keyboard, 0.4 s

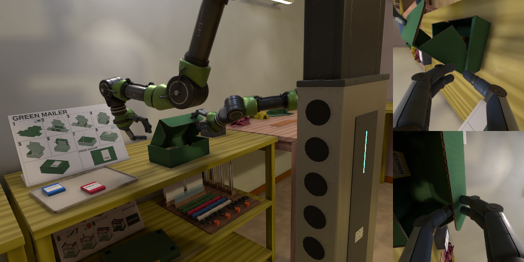R -21 193 1143, -71 -4 71, 3 -100 -3, 0, tips 0 -7 143, 12 9 144, -12 9 144. L -233 226 1067, 53 67 52, -47 75 -47, 14, tips 0 17 146, 12 -15 147, -12 -15 147. Base. Camera 373, -1 21 98, 100 7 0

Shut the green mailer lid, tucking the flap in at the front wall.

R> d3 f3 s3 L> d56 f1 w79 x1
